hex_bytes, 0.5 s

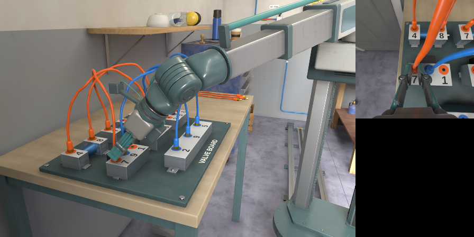R -139 283 559, -61 77 20, 31 0 95, 13. Base. Camera 355, 0 34 94, 100 0 0

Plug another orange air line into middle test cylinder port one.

50D8CF4267EF7A781BC10800800800
